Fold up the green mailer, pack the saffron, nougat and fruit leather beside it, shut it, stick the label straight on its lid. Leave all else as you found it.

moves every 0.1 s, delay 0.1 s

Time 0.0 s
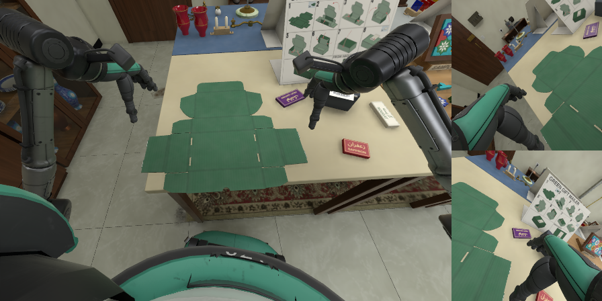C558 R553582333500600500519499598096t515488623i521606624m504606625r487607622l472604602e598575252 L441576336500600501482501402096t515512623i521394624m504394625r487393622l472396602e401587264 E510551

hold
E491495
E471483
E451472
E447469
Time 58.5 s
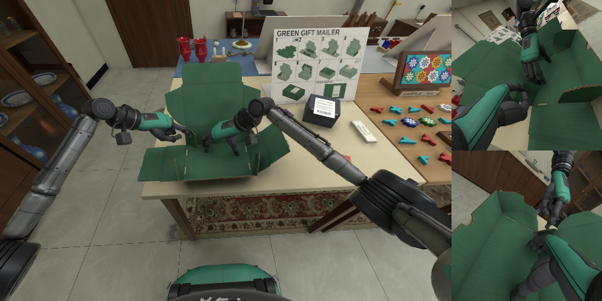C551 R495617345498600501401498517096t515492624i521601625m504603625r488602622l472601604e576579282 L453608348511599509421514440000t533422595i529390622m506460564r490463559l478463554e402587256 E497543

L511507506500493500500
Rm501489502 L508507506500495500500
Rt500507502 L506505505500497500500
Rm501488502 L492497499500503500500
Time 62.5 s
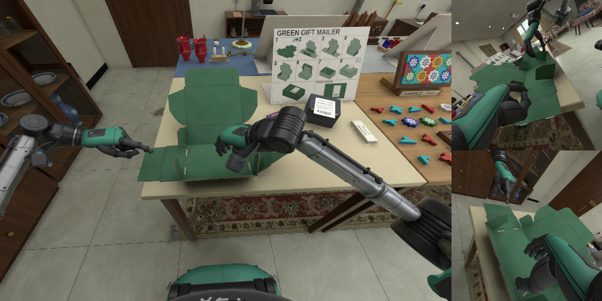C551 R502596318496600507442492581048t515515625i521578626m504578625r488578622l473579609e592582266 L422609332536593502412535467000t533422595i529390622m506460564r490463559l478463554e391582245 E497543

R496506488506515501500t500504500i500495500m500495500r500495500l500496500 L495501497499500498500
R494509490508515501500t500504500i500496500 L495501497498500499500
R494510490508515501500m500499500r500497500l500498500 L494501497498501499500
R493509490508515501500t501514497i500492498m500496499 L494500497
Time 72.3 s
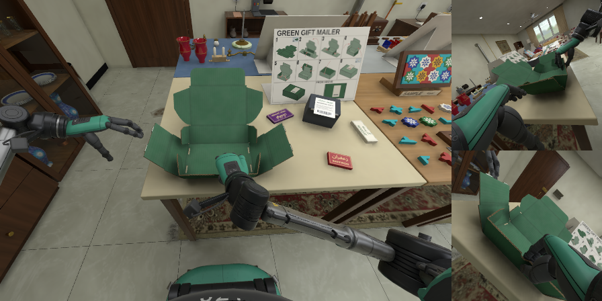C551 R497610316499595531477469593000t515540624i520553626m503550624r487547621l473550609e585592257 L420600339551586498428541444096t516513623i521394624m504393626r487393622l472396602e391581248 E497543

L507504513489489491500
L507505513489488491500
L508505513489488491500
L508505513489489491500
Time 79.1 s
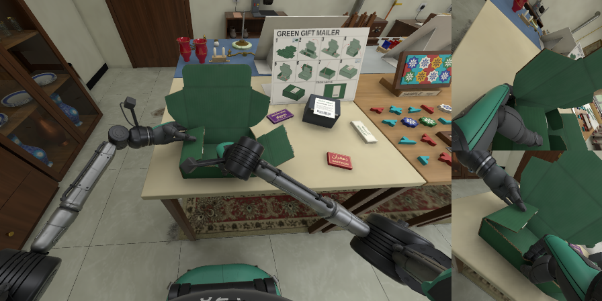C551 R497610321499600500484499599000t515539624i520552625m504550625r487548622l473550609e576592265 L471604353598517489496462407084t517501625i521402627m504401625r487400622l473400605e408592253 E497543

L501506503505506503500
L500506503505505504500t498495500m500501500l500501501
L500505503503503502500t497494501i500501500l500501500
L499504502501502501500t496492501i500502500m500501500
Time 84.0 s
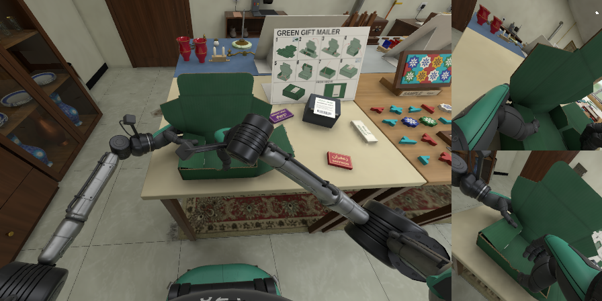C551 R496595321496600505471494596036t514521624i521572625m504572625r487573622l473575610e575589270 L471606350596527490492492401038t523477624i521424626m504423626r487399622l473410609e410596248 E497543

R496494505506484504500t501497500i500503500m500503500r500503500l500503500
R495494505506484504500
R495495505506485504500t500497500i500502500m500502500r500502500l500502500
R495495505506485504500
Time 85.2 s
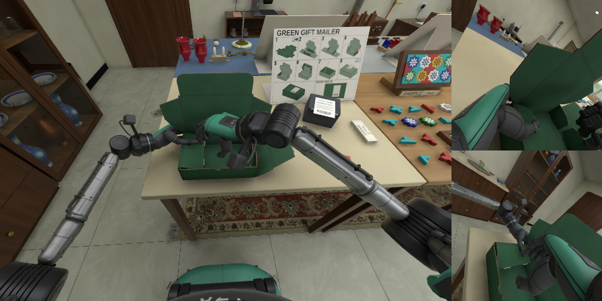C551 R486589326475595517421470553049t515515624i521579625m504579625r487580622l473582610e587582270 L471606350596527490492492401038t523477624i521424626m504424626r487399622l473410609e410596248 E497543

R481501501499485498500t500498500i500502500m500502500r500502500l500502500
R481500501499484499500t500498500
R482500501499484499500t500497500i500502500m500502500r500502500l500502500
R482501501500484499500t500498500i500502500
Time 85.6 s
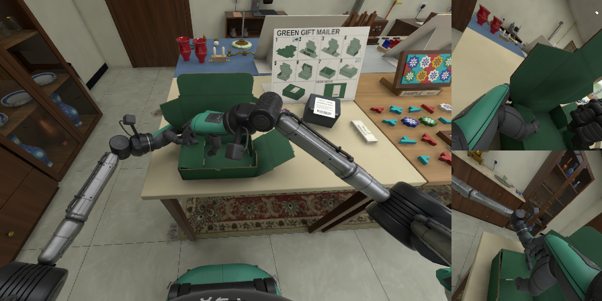C551 R477590326475596509409474530055t515512624i521581625m504582625r487582622l473585610e581580277 L471606350596527490492492401038t523477624i521424626m504424626r487399622l473410609e410596248 E497543

R481501500500484499500t500498500i500502500m500502500r500502500l500502500
R481501501499485498500i500502500
R483503501499486497500t500498500i500502500m500502500r500502500
R487507500499489493500
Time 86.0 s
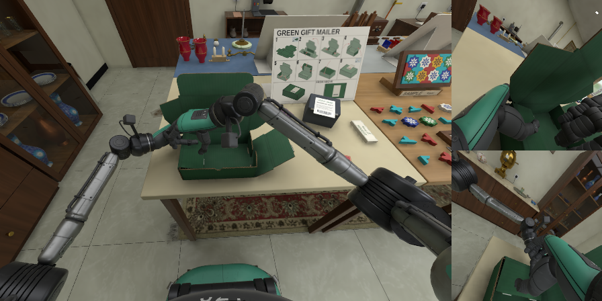C551 R470591326478598502403478510059t515510624i521584625m504584625r487584622l473586610e573577284 L471606350596527490492492401038t523477624i521424626m504424626r487399622l473410609e410596248 E497543

R490510500500492490500t500498500i500501500m500502500r500502500l500501500
R491511500500494488500i500501500
R492512500500495487500i500501500l500501500
R492512500500494487500i500501500
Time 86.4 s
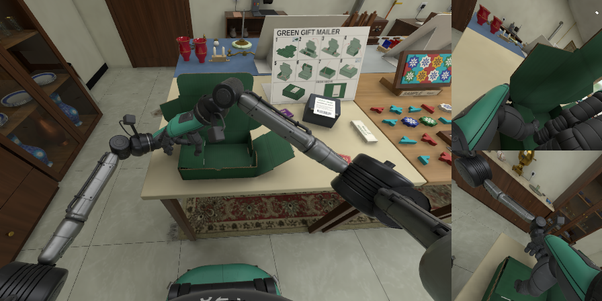C551 R467595326494600501400494502061t515509624i521585625m504585625r487585621l473588610e564573289 L471606350596527490492492401038t523477624i521424626m504424626r487399622l473410609e410596248 E497543

R492511500500494489500
hold
hold
hold
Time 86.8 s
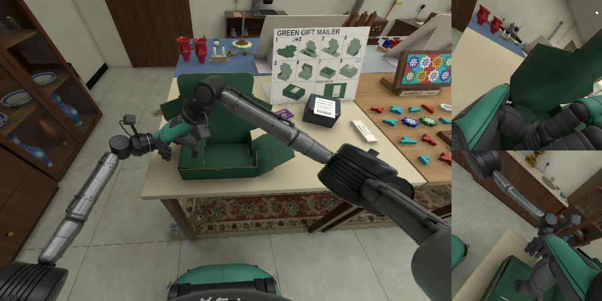C551 R466598326503600500400503496062t515509624i521585625m504585625r487586621l473588610e559571292 L471606350596527490492492401038t523477624i521424626m504424626r487399622l473410609e410596248 E497543

hold
R500511499500498499500t500501500i500499500r500497500l500498500
R501519499500496498500t501508500i500496500m500498500r500495500l500495500
R501517499500497500500t500503500i500497500r500498500l500500499
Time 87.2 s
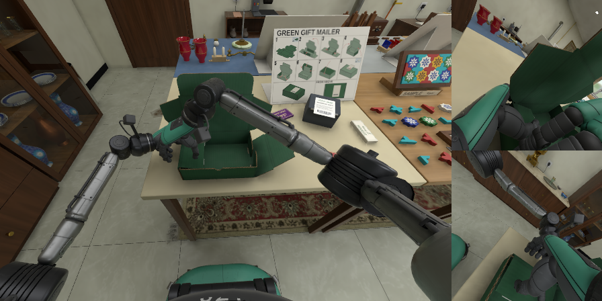C551 R466602326505600500400505494059t515511624i521584625m504585625r487583622l473585610e559572291 L471606350596527490492492401038t523477624i521424626m504424626r487399622l473410609e410596248 E497543

R502510500500499502500t500505500i500495500m500495500r500496500l499497499
R503508500500500503500t500502500i500496500m500495500l500496500
R503508501499500504500t500504500i500495500m500495500r500495500l500495500e508504496
R502507501499500505500i500498500m500499500r500495500l500495500
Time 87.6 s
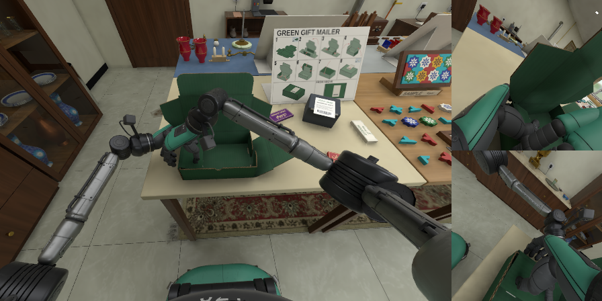C551 R467606326501600500400501493048t515516624i521578625m504579625r487579622l473581609e561574290 L471606350596527490492493401038t522477624i521424626m504424626r487399622l473410609e410596248 E497543

R501506501499501506500t501506500i500498500
R501507501499501507500t500507500i500497500m500498500l500497500
R501507500500500508500r500497500l500497500 L500505498499501499500
R501506500500500507500i500498500 L500504499495500499500
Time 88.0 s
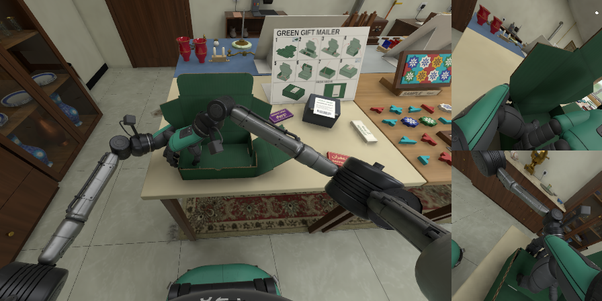C551 R467608326491600500401491493039t515522624i521575625m504577625r487574622l473576609e564577287 L471606350596527490492492401038t522477624i521424626m504424625r487399622l473410609e410596248 E497543

R500505500499500505500t500504500i500496500m500497500r500496500l500496500 L499503501490500499500
R499504501499500505500m500497500r500496500l500496500 L498501503487499498500t494501500r500499500
R499504501499500505500t500504499i500496499m500497499l500496500 L497499504486499498500
R500505500499500505500t500504499i500496499m500497500r500497500l500497500 L497498504487499499500
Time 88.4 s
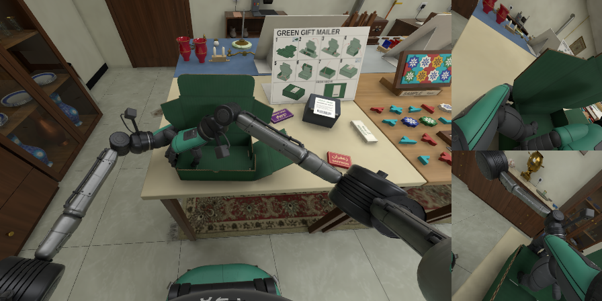C551 R467609326484599499402483493033t516525624i521572625m504574625r487570622l473571609e566579284 L471606351596524487493475404038t517478624i521425626m505425625r487399622l473410609e408594250 E497543

R500505500500500505500t500504499 L498497503488499499500
R500504500500500505500i500496500m500498500r500498500 L499497501492499499500t499512500i500491500m500490500
R500503500499500505500t500504500i500495500m500498500l500499500 Lt499508500i500495500m499494500r500518501l500508500
R500504500499500504500t500505500m500498500r501498499l500498500 Lt500510500i500493500m499492500r500514501l500503500
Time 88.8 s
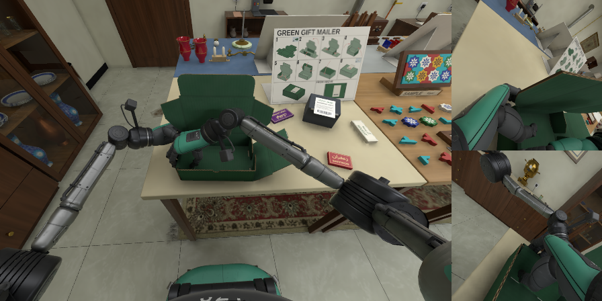C551 R467610326476597498403476493028t516528623i521570625m504571625r487568622l473570609e567582282 L470605352597521486494464407051t515486624i521419626m504419625r487404623l473413610e407592252 E497543

R500504500500500504500t500506499i500494499m500497500 Lm500496500r500510500
R500503500500500504500t500507498i499493498m500497499r500498500l500497500 Lr500503499
R500502500499500503500t500508498i499492498m500497499r500499500l500497500
R500501500499500502500t501508498m500497499r500498500l500499500
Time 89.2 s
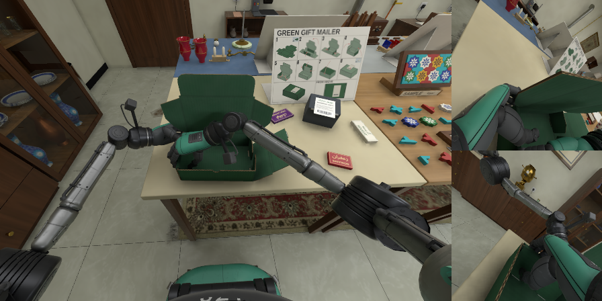C551 R466611326471596498404471493021t515532623i521568625m504568624r488567621l473568609e568583280 L470605352597521485494464407059t515490624i521416626m504415625r487415622l473413609e407592252 E497543

R500500500500500502500t501509498i500492499l500499500
Rt501510498i500491499 L500500501498500500500
R499499500t501512497i500490498m500497500 L500499502496500500500
Rt501514496i500489497m500496499r500498500l500498500 L500499503495500499500
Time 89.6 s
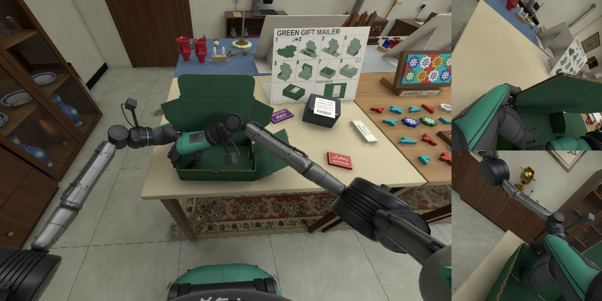C551 R466611326470595498405470493020t515532623i521567625m504567625r488566621l472568609e568583280 L470605352597520485494460408059t515490624i521416626m504415625r487415622l473413609e407592253 E497543

R499499500t502515495i500488496m500495499 L500499503496500499500
R499498500t502517495i499487497r500498499 L500499501498500500500
R498496500500500501500t502518494i499487496r500497499l501498500
R498496500
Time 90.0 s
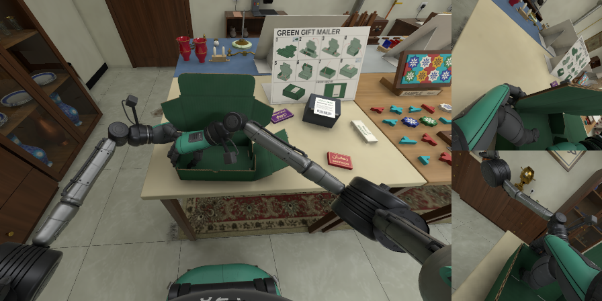C551 R466610326470595498405470493019t515532623i521566625m504566625r488565621l473567609e567583280 L470604353597519484494458410059t515490624i521416626m504415625r487415622l473413609e407591254 E497543

R498496500t502521493i500485496m500494499l500498499
hold
Rt502523491i499484495m500494498
Rt502525490i499483494m500493497
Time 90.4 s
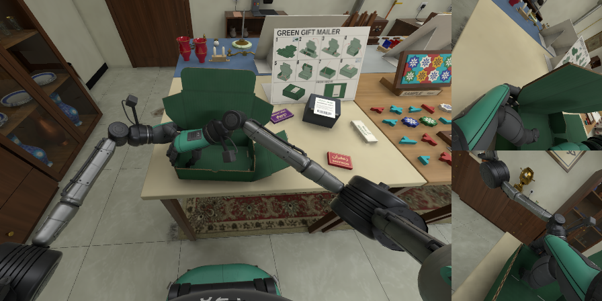C551 R465609326470595498405470493017t515533623i521565625m504564625r487564621l472566609e567583281 L470604353597519484494458410059t515490624i521416626m504415625r487415622l473413609e407591254 E497543

hold
Rt503526490i500482494r500497499l501499500
hold
Rt503525490i499482494m501493498r500497500
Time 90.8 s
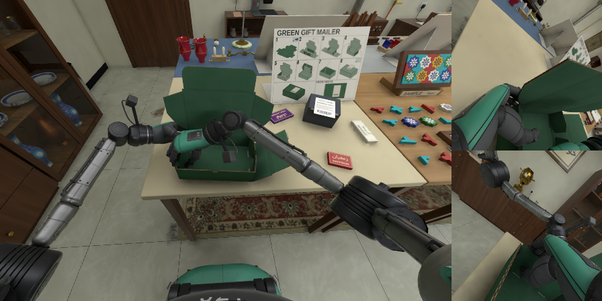C551 R465609326469595498405469493007t516540622i521561625m504561624r487562620l473565609e567583280 L470604353597519484494458410059t515490624i521416626m504415625r487415622l473413609e407591254 E497543

Rt503524489i499482493m501492497l499500500 L501499499
Ri499482493m500493498r500498500
Rt502521490i499481493r500497499
Rt502522490m500492498l500499500
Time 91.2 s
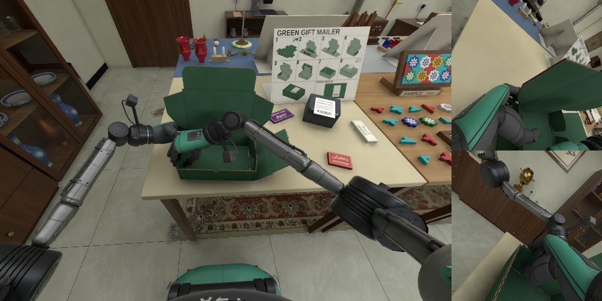C551 R465609326469595498405469493004t516541622i522560625m504560624r487560621l472565609e567583280 L470604352597519484494458410059t515490624i521416626m504415625r487415622l473413609e407591254 E497543

Rt502523489i498481492m501492497
R500501500500501500500 L500501499503501500500
R500504500500503500500 L501502497508503500500
R501507500500504500500 L502503495512504501500
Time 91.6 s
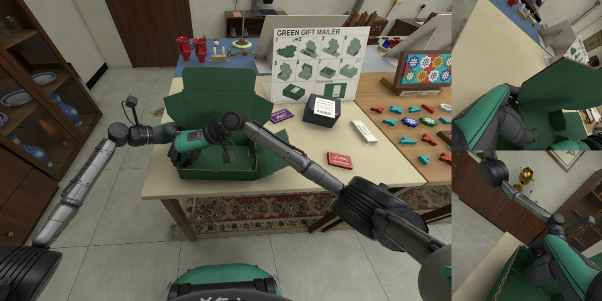C551 R465610326469595499405469495004t515541622i521560625m505559624r487560620l473564609e568583280 L470605352596520483492463408059t515490624i521416626m504415625r487415622l473413609e407592254 E497543

R501508500500504500500 L502503495514504501500
R501506501500503500500 L501502496511504501500
Ri499481492m500491496 L501502498505502500500t499501500
hold
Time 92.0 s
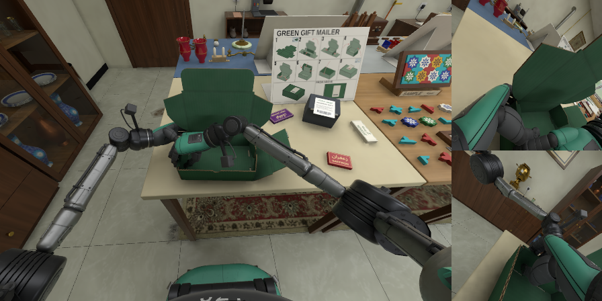C551 R465611327469595500405469498004t515541622i521560625m504560624r487560621l474564609e568584279 L471606351595524482487477404058t517489624i521416626m504415625r487415622l473413609e409593253 E497543

Lt497503500
Rr501497499l497499500
Rt503518492i500484494m500492496 L500503498504500500500t496503500
R501506501t503515495i500486496m500493497r501498500 L500504497510500500500
R501507501t502513496i499487496 L501506496514499500500
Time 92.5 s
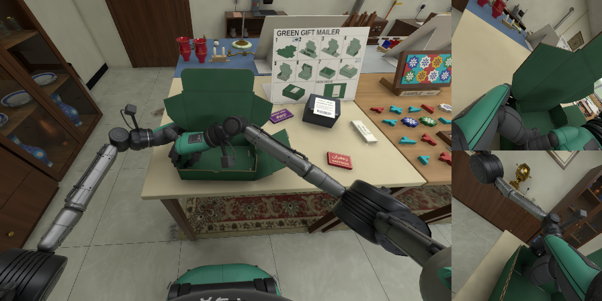C551 R465611326469595500405469498004t515541622i521560625m504560624r488561621l474563609e568584279 L471606351595525483487483402059t519490625i521416626m504415625r487415622l473413609e409594252 E497543

R501508502t502511497l496500500 L501508494516499500500t493503499
R501508502t503510497i499488496m501494498 L502509494513499499500t491503499
Rt503509497l494500500 Lt487505499
R501508503498501499500t503508497l493500501 L503511495t486507499
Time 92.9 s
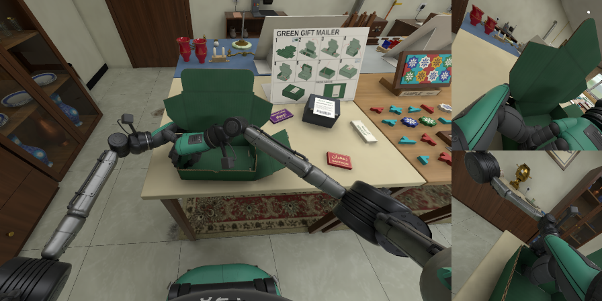C551 R465612326468595501405468498005t514540623i520560625m504560624r488561621l476564609e568585279 L470606351595527487487498401056t524487625i521416626m504415625r487415622l473413609e411596250 E497543

Ri500489496 L503511495502499500500t484508498
Rr500498499l492499500 L502510495t483508498
Rl492497500 Lt481509497
R501506503 L502510495504499499500t480510497
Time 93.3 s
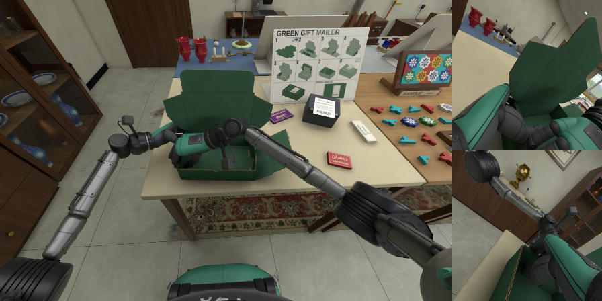C551 R465612326468595502405468498005t514540623i521559625m504560624r488560621l475563609e568585279 L470606351595528487487498401056t523487625i521416626m504415625r487415622l473413609e411596250 E497543

L502512495509499499500t478510497
Rt504509498i500491497l492497500 L502513495510499499500t477511497
Lt476511496
Lt475511496
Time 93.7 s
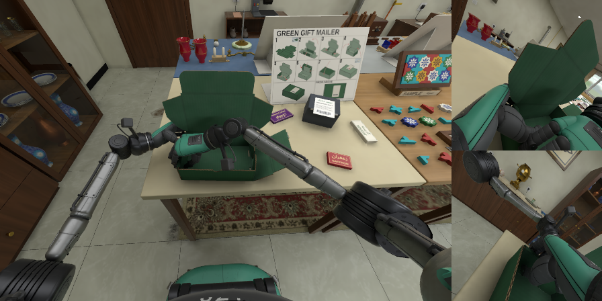C551 R465612326468595502405468497005t515539623i521559625m504559624r488560621l474562610e568585279 L470605351595528489487505401058t523488625i521416626m504415625r487415622l473413609e413596250 E497543

Rt505509497r500499500l491497500 Lt475512496
Lt476512496
R501507504496502498500 Lt476512495
R500507504496503497500 Lt476513495
R500507503496503497500t502505499i500496499m500498499l498499500 Lt477513495
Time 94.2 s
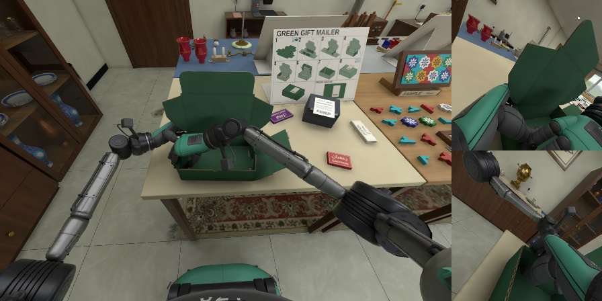C551 R464612326470595503405470498005t515539623i521559625m504559624r488560621l474562610e568584279 L470605351595529489487505401058t522489624i521416626m504415625r487415622l473413609e413596250 E497543

R500507503496503497500t500501500i500501500m500501500r500501500l500501500 Lt478512495
R499507503496503496500t500499500i500501500 Lt478510496
R498506502497502496500t500498500i500502500m500501500r500502500l499501500 Lt478510496
R498502502498501495500t500500499i500500499m500499500r500500499l498500500
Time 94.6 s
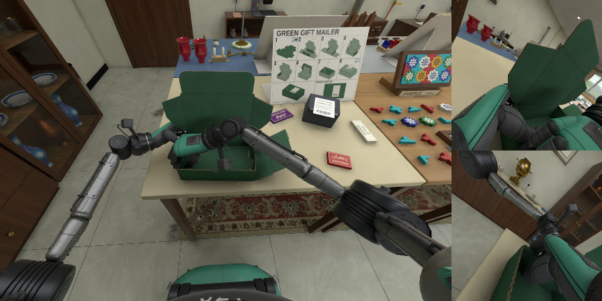C551 R464613326473596502404473501009t515537624i521560625m504560625r488561621l476563610e568584280 L470605351595529489487505401059t524489624i521416626m504415625r487415622l473413609e412597249 E497543

R498497502498501492500t500500499i500501500m500501500r500501500l497501500
R497493502498501489500t500494500i500505500m500505500r500505500l497506499
R496489502498500489500t500490501i500508500m500510500r500508501l495513499
R496479503499500489500t500492501i500505500m500507500r500506500l496507499
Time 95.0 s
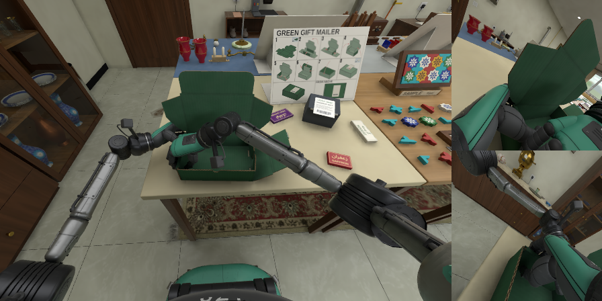C551 R464611326486599501401486502019t515532623i521566625m504566625r488567621l475569609e564580284 L470605351595529489487505401059t524490623i521416626m504415625r487415622l473413609e412596249 E497543

R497462503499500487500t500493501i500504501m500504501r500504500l496507499 L501514495
R502460502499500490500t500495500i500503500m500502500r500502500l497505499 L501513496499500499500e501502496
R513476502499500497500t500496500m500501500l499502500 L501511498492500499500e496498500
R521491503499500502500t500497500m500501500r500501500l501499501 L501508500487500498500
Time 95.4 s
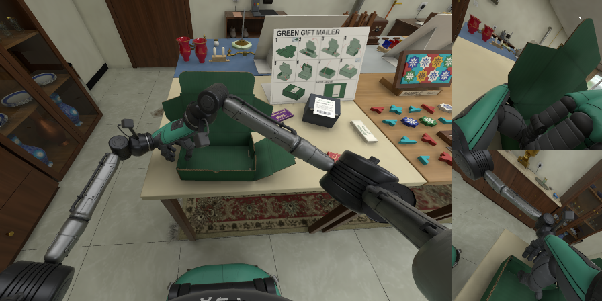C551 R466598326499600500400499502031t515525624i522570625m504570625r488570621l471577608e562572291 L471606351595529489488501401062t523493623i521416626m504415625r487415622l473413609e411595249 E497543

R524495504500500503500l501497501 L501506502485500498500t478505497
R523495503500500503500t500498500i499501500m500501500r500502500l501499500 L500503503484500498500t481503497
R523495503500500503500 L499501503484500499500
R523495503499500503500i500501500m500501500 L500499504483499499500t491499498
